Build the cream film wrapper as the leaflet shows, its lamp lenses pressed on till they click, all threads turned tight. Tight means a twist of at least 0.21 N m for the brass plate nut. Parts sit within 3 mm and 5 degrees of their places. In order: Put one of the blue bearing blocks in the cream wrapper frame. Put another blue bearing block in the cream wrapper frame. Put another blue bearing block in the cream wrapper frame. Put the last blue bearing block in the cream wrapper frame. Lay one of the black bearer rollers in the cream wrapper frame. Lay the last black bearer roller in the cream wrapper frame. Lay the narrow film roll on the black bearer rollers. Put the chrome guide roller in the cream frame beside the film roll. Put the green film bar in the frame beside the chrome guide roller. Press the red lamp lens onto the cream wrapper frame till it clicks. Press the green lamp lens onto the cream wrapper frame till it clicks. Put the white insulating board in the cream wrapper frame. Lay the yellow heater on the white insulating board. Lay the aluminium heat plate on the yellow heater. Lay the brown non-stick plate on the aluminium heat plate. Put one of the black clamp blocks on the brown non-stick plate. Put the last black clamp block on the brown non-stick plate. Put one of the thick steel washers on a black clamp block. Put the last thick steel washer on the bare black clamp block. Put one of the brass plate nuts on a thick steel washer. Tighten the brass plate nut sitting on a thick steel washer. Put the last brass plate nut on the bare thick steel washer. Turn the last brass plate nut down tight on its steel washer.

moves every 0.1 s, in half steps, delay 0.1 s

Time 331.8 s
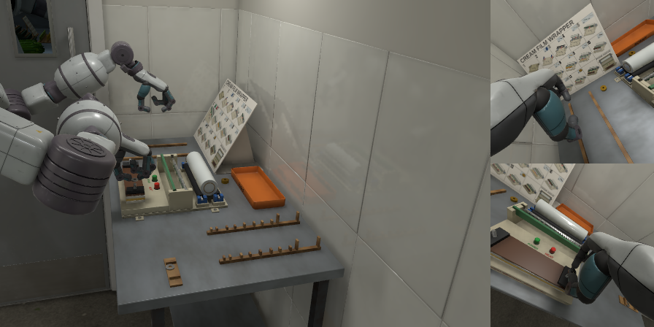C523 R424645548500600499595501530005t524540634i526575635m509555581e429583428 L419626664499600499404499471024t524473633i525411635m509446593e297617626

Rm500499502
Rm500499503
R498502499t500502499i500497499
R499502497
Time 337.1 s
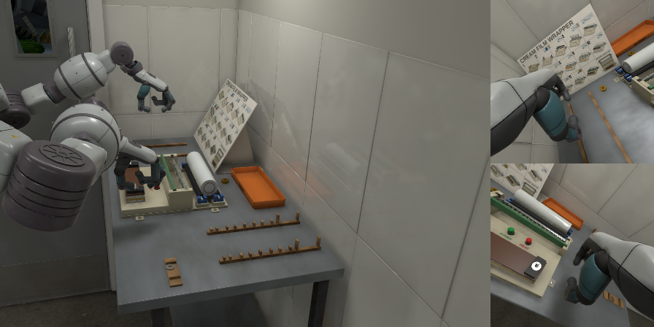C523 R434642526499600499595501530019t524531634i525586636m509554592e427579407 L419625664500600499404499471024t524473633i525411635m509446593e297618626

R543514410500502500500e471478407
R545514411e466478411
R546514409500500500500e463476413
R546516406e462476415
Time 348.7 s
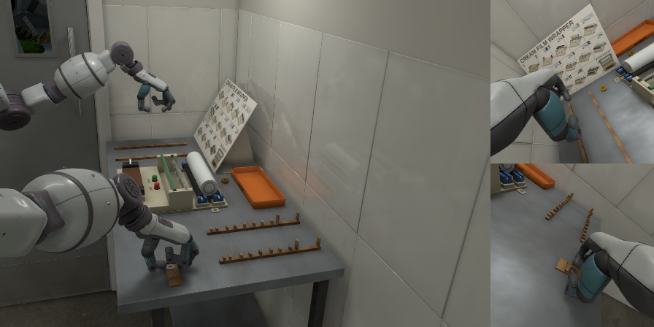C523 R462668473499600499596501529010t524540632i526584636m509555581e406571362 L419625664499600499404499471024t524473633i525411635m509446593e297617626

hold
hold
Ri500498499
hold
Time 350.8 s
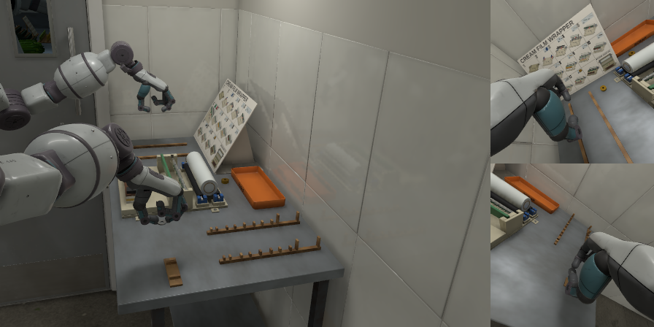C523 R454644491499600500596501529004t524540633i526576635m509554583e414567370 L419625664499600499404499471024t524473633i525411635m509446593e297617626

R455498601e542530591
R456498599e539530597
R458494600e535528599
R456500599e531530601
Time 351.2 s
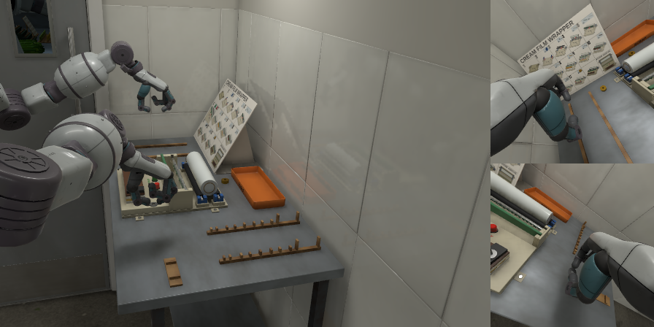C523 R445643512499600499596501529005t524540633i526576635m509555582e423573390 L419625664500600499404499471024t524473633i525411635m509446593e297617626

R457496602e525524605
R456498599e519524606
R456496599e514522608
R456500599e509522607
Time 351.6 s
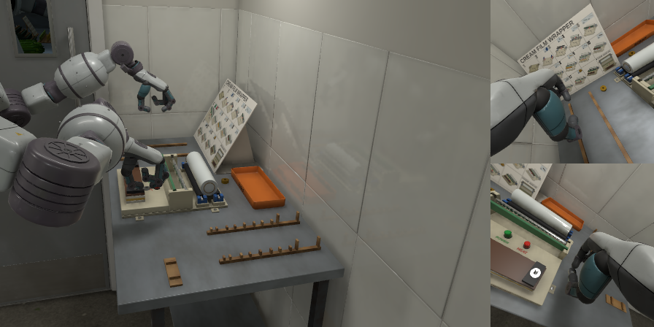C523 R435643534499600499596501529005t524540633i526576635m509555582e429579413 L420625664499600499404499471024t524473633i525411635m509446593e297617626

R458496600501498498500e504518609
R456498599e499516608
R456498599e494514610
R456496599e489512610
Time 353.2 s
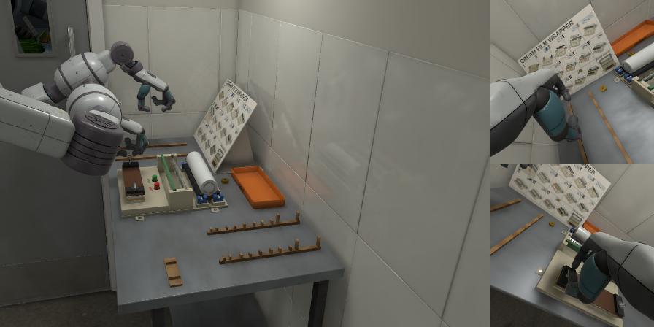C523 R410645594500600499596500529005t524540633i526576635m509555582e421587477 L419625664500600499404499471024t524473633i525411635m509446593e297617626

R500500500502500501500
R500502500503498502500
R500504500503498502500
R501506498503500502500
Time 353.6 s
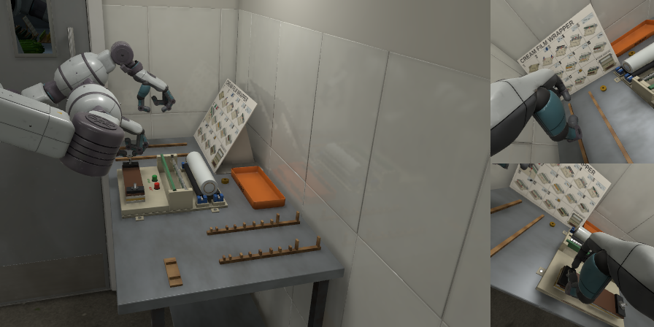C523 R409645594499600500595501530005t524540633i526576635m509555582e421588476 L419625664500600499404499471024t524473633i525411635m509446593e297617626

R500506500
R500506500
R500504500
R500504500
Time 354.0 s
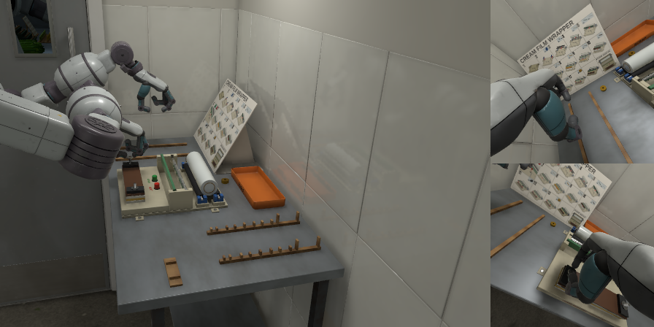C523 R409646594498600502595501530005t524540633i526576635m509555582e421589475 L419625664499600499404499471024t524473633i525411635m509446593e297617626

R500504500
R498506499
R500506500
R500508500
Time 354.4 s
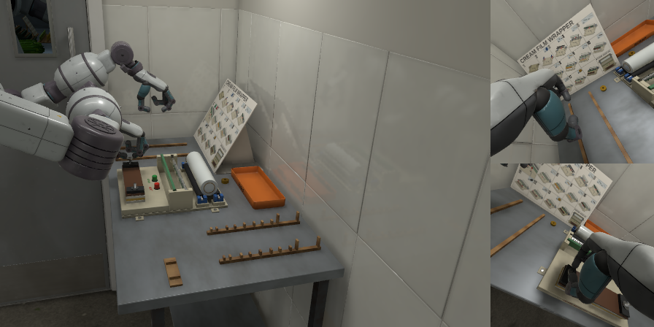C523 R409647594498600502595501530005t524540633i526576635m509555582e420589475 L419625664499600499404499471024t524473633i525411635m509446593e297617626

R500510500
R500510500
R500498500
hold
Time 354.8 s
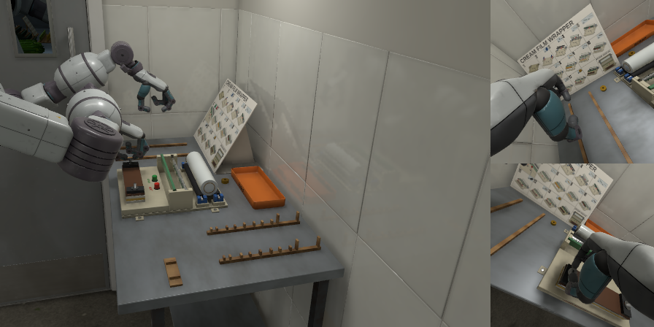C523 R410648594498600502595501530004t524541633i526576635m509555582e420590475 L419625664499600499404499471024t524473633i525411635m509446593e297617626

hold
hold
hold
hold
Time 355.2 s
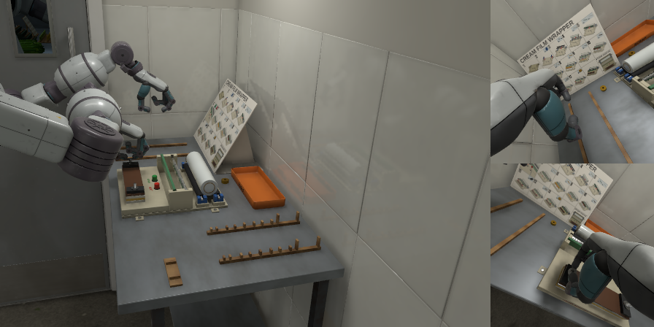C523 R409648594498600502595501530004t524541633i526576635m509555582e420590475 L419625664499600499404499471024t524473633i525411635m509446593e297617626

R498502499
R498504499498500499500
R499506497
R498510499
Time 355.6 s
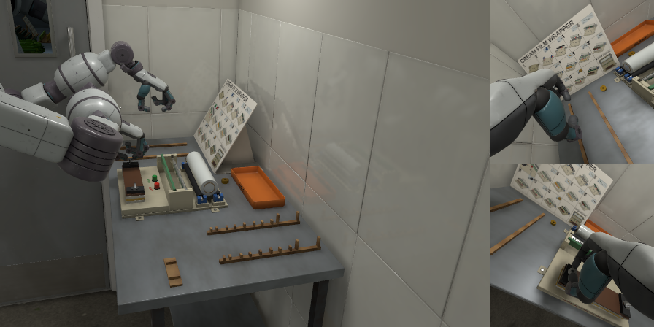C523 R409648594499600501595501530004t524541633i526576635m509555582e420590475 L419625664499600499404499471024t524473633i525411635m509446593e297617626

R498514499
R500512500
R500508500
hold
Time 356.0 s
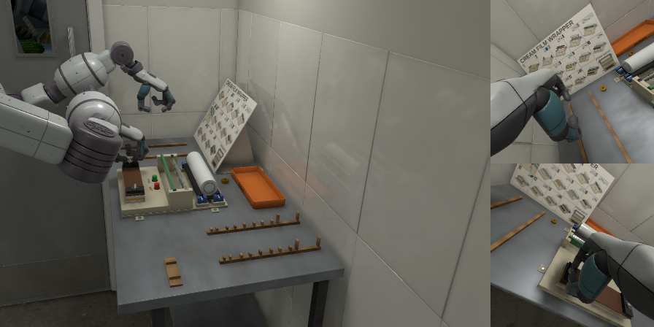C523 R409650594499600501595501530004t524541633i526576635m509555582e420591475 L419625664499600499404499471024t524473633i525411635m509446593e297617626

hold
Li500500501
Lt500502504i500497506m500500505
Lt500511515i501483517m499495525
Lt500526519i505467517m498469550
Lt498534513i505467510m499442552
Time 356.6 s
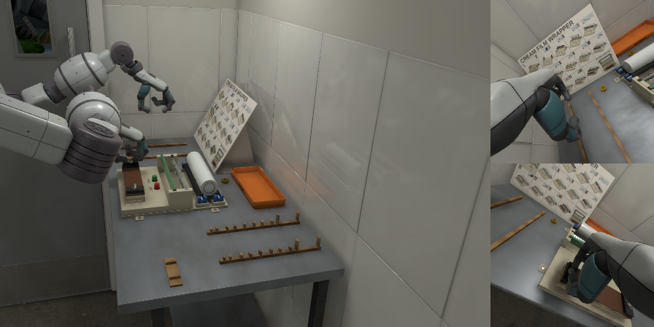C523 R409650594499600501595501530004t524541633i526576635m509555582e419591475 L419625664499600499404499471030t524476640i525405644m509446602e297617626

Lt500527504i507480502m500433533
Lt498516499i505493500m503455510
Li503498500m502479501
Lm502492500
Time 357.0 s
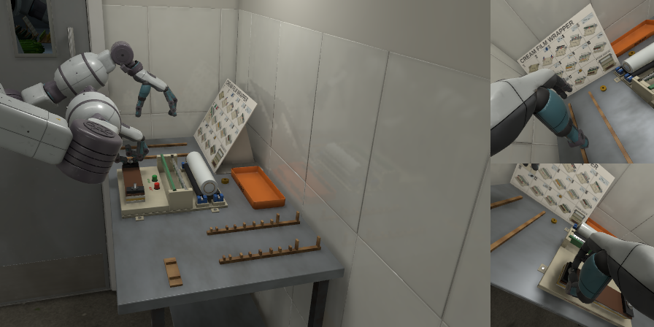C523 R409650594499600501595501530004t524541633i526576635m509555582e419591475 L419625664499600499404499471116t523511653i532371654m508377655e297617626

Lm500497500
hold
Le486484515
Le473468531
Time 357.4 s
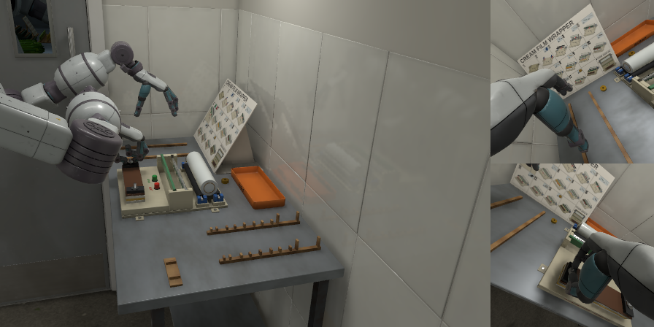C523 R409650594499600501595501530004t524541633i526576635m509555582e419591475 L419625664499600499404499471119t522514652i533371654m509370655e297617626

Le470460536
Le471460534
Le472458532
L500500500e474456533
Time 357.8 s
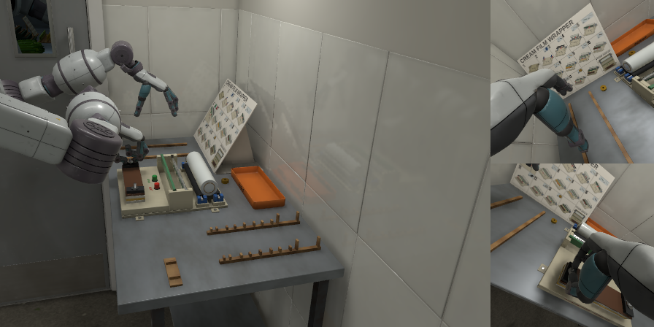C523 R409650594499600501595501530004t524541633i526576635m509555582e419591475 L419625664499600499404499471119t522514652i533371654m509370655e291610634

Rt501502499i500498499 L508500493498496499500t500497501i501503501m500503500e487470522
Rt500501500i500499500 L526506476498486499500t500494502i501507501m500506500e516500500
Rt500499500i500501500 L546510457500476500500t500491501i500509501m500509500
L560514445500468500500t500490501i500510500m500510500
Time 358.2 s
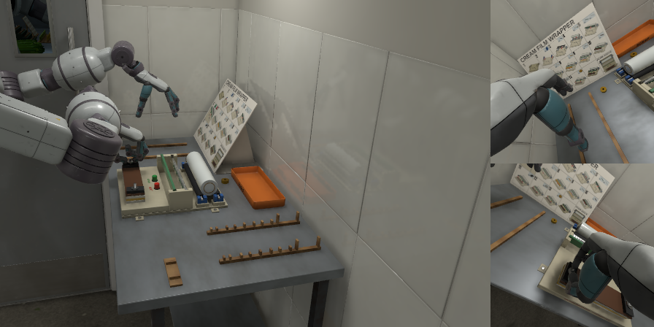C523 R409650594499600501595501530004t524541633i526576636m509555582e419591475 L422626662499600498406499466117t522511653i534374655m509373655e290604638

Rt500498500i500501500 L566516439502464501500t500490500i500509500m500511500
Rt500496500i500503500m500500503 L568516435503464499500t499490500i500510500m500511500
R500484500t500493501i499507500m500500507 L569514434503464499500t499490500i500510500m500511500
R500452500m500500508e511478502 L568514435502464501500t500490500i500510500m500511500
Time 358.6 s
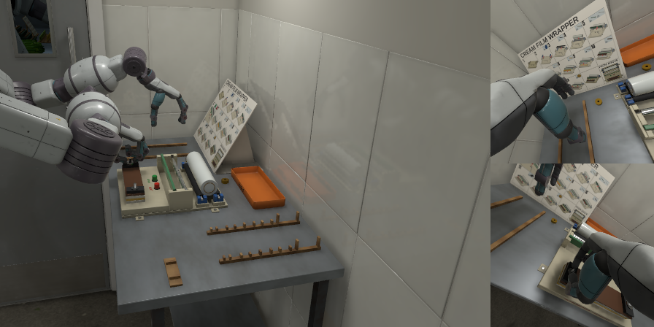C523 R409650594499600501595501530007t524539633i526578636m509554582e419591475 L435629649499600498418499443090t522498654i534387655m509387655e305612630

R511436485t500499500i500501500m500500507e520468489 L568514435502464501500t500491500i500509500m500511500
R529444454t500498500i500501500e531470455 L568516435502464501500t500491500i500510500m500511500
R546462425t500494500i499505499m500500503e534478425 L569518434502464501500t500492500i500510500m500511500
R556474412t500493501e532482410 L572514433503464499500t500491500i500511500m500511500
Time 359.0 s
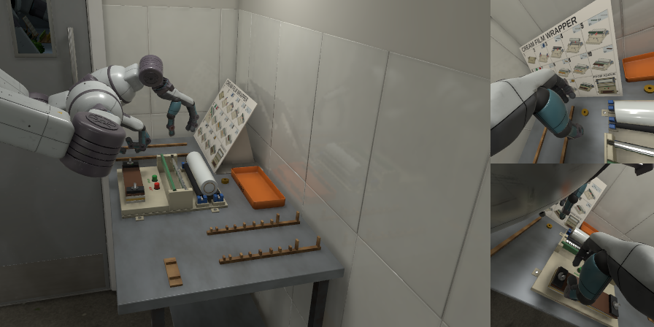C523 R412640590499600501595500530013t524535633i526582636m509554591e424586471 L450633635499600498436498423065t521486654i534400655m509401655e325618618

R558482409499500502500t500495500i499505500e527484402 L569514434503462499500t500491500i500506500m500505500
R558486409e522484402 L568516435502462501500t500496500m500501500
R558486409e519480400 L568514435502464501500t500498499i500504499m500503499
R558488409e513478399 L568516435502464501500i500502500m500502500
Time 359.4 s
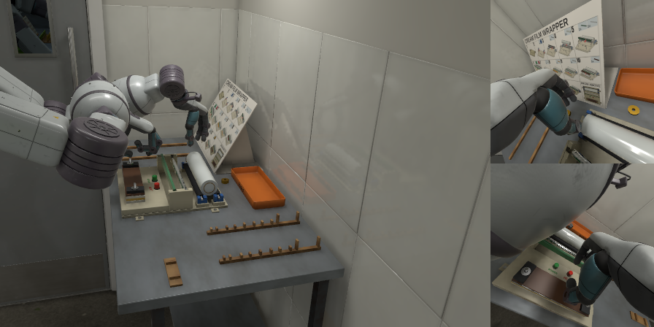C523 R424635570499600501595501530023t524528634i525589635m509554593e430582449 L465636621500600498460498408046t521476654i534410655m509410655e345620604

R558488409e507478400 L568516435502464501500t500496500
R558486409498500499500e502478402 L565514436502464501500t500497500i500501500
R559488407e499478402 L559516442502464501500t500500501i500500499
R558486409e495474402 L553518450502468501500t500499500
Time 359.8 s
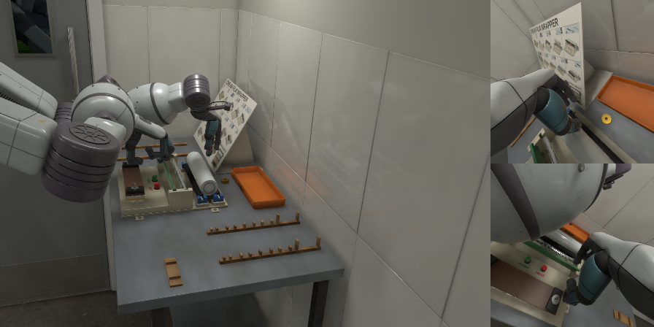C523 R437632550499600501595501530024t524528633i525589635m509554593e432577427 L479639607500600498486498401042t521474653i534412655m509412655e365616587

R558488409e489474403 L541524461502476501500i500499500
R560484410e485472406 L526530476
R558488409e482474408 L512530488
R558486409497500501500e478474411 L502518497t500499500
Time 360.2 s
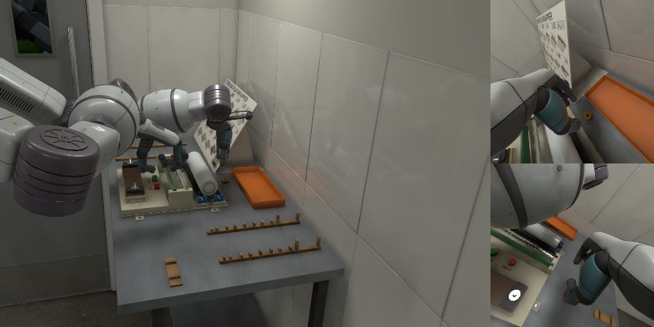C523 R450629530499600500595501530024t524528633i525589635m509554593e430572405 L489644599500600499504499400041t521473653i534411654m509412655e376610575

R558484409e473472415
R557486410e471470418 L500500500
R551490416e472474428
R543490430e476480442
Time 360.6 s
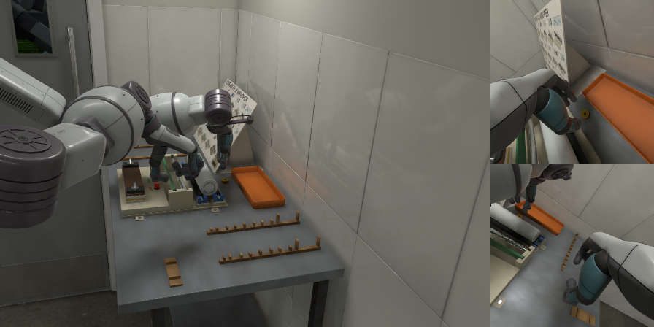C523 R462626510499600499595501530024t524528633i525589635m509554593e424565387 L489646598500600499504499400041t522472653i534411655m509412655e376610575

R535492448e480486458
R522496466e487490474
R510498483
R503500495
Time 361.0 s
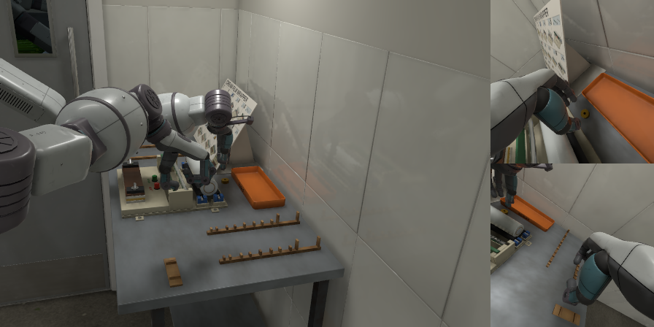C523 R470624498499600499595501530024t524528633i525589635m509554593e420562377 L489646598500600499504499400041t522472653i534411655m509412655e376610575

hold
hold
hold
L504522505
L509544508
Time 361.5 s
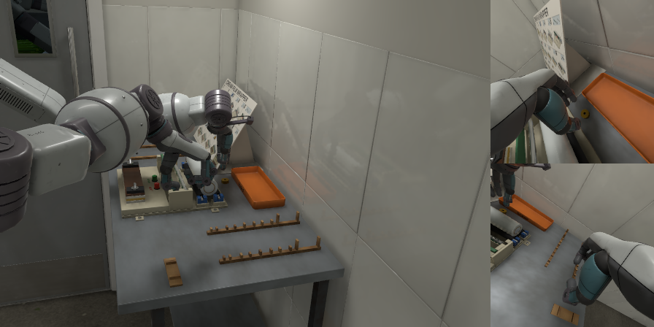C523 R471624497499600499595501530024t524528633i525589635m509554593e419562376 L489646598500600499504499400041t522472653i534411655m509412655e376611575

L509554508
L508548507
L505540503
L502534501
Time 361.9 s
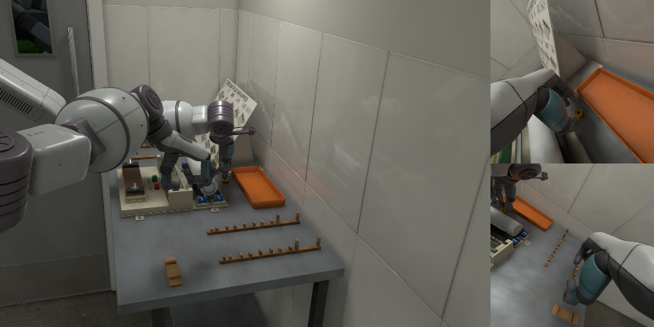C523 R471624497499600499595501530024t524528633i525589635m509554593e420562376 L491656600499600499504499400040t522472653i534411655m509412655e377611573

L500528500
L500524500
L500514500
hold
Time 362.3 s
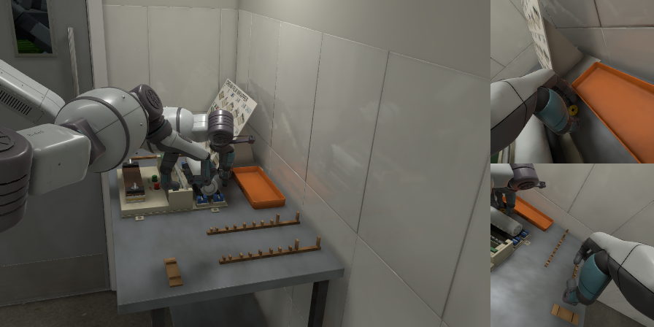C523 R470624497499600499595501530024t524528633i525589635m509554593e420562376 L491663600500600499504499400040t522472653i534411655m509412655e376611572

hold
Lt500498500i500501500m501502500
Lt500495500i500505500m501505500
Lm500505500
Lt500495500i500505500m500506500
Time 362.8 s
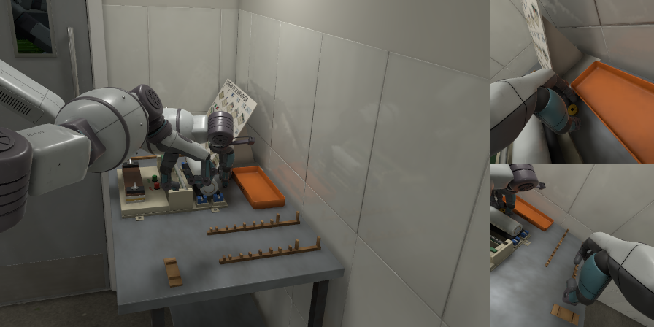C523 R470624497499600499595501530024t524528633i525589635m509554593e419562376 L491663600500600499504499400037t522471653i534413655m509414655e376612572

Lt500495500i500505500m500506500
Li500505500m500506500
Lt500495500i500505500m500506500
Lt500495500i500505500m500506500
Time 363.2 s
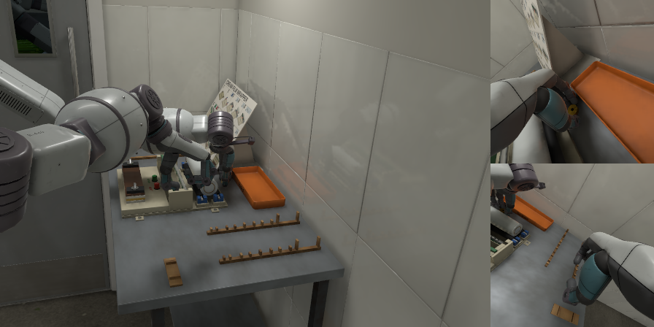C523 R470624497499600499595501530024t524528633i525589635m509554593e420562376 L491663600500600499504499400025t522465653i534420655m509421655e376612572

Lt500495500i500505500m500506500
Lt500498499i500501500m500502499
Lt501488496i499504498m499505497
Lt502477493i498509497m499510495
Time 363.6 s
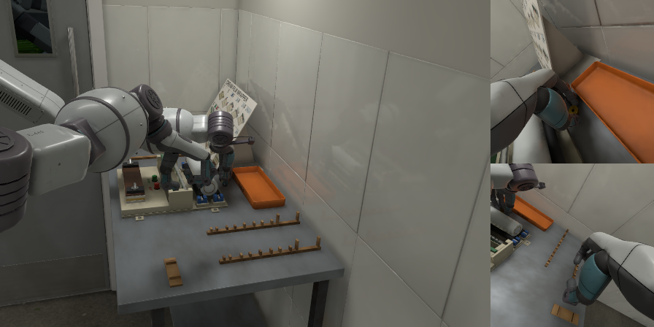C523 R470624497499600499595501530024t524528633i525589635m509554593e420562376 L491663600500600499504499400020t522464654i534423655m509425655e376612572

Lt503471490i498513496m499513494
Li498513496
Lt502473491i498514495m499514494
hold
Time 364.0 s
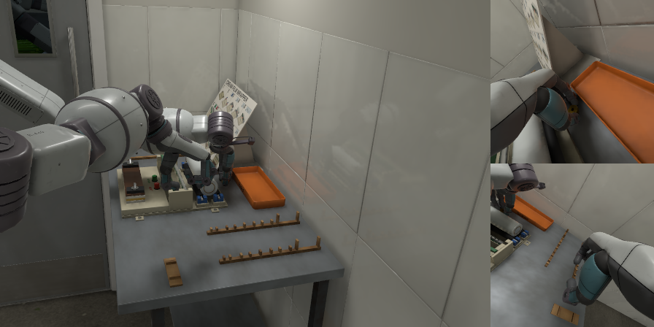C523 R470624497499600499595501530024t524528633i525589635m509554593e420562376 L491663600500600499504499400016t522461653i534424655m509426654e376612572

hold
L500470500
L500436500
L500408500
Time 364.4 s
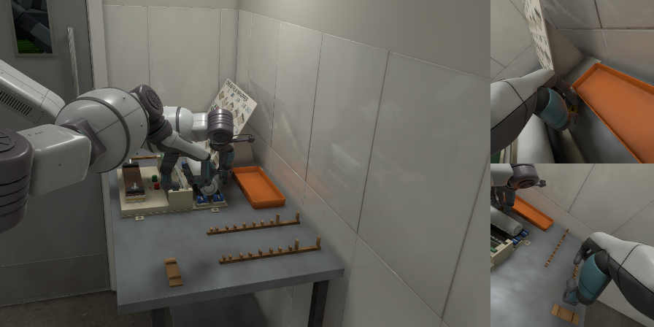C523 R471624497499600499595501530024t524528633i525589635m509554593e420562376 L491659600500600499504499400015t522461653i534424654m508426654e376612572

L496404495e508480518
L481416484500506500500
L468440475499514502500
L460466470499526502500
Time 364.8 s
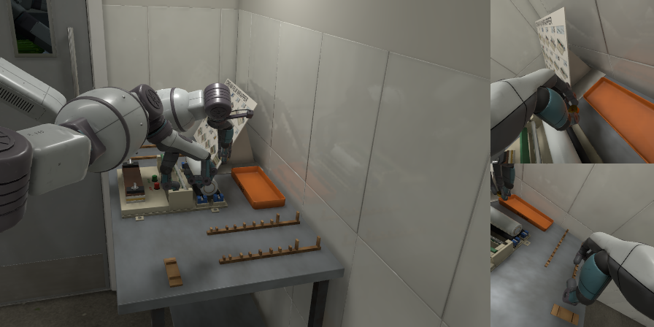C523 R471624497499600499595501530024t524528633i525589635m509554593e419562376 L489640598501600500500500400015t522461653i534424654m508426654e376610576

L459480467499534502500
L453494466499536502500
L450498459499536502500
L446502457499536502500e440536532
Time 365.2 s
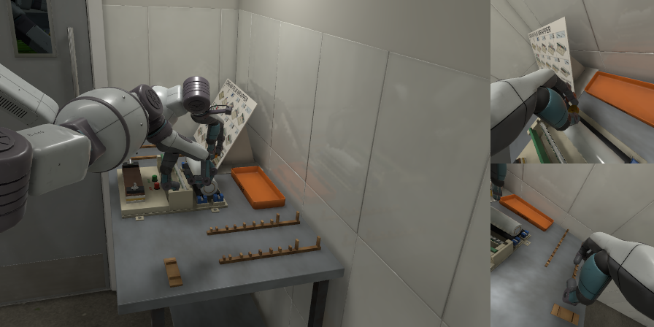C523 R470624497499600499595501530024t524528633i525589635m509554593e419562376 L479636591501600500476500403015t522461653i534424654m508426654e366618581

L446502457499538502500
L446504457499538502500t501473490m500513494
L445502456497538501500
L444502458497536501500
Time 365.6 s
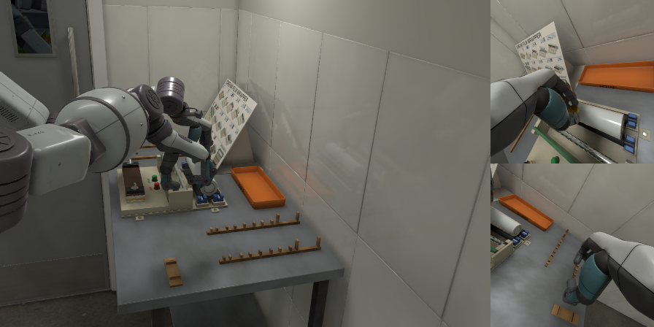C523 R471624497499600499595501530024t524528633i525589635m509554593e419562376 L467636581500600500450500413015t522461653i534424654m509426654e353625587

L445504456499536502500
L445504456499538502500e446514529
L445502456497538501500e447510532
L445502459497536501500
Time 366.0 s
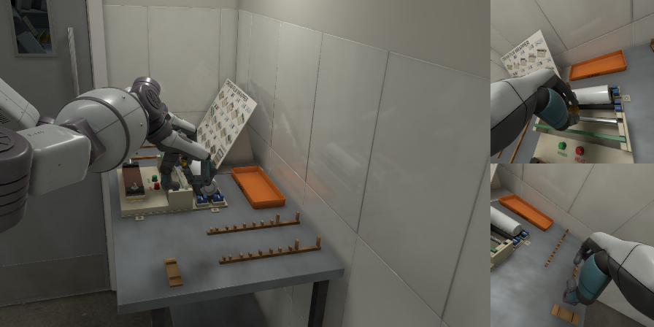C523 R471624497499600499595501530024t524528633i525589635m509554593e419562376 L455636572501600500428500430015t522461653i534424654m509426654e341630593

L446504457499536502500
L445502456499538502500
L445502456496538502500
L445504456496538502500
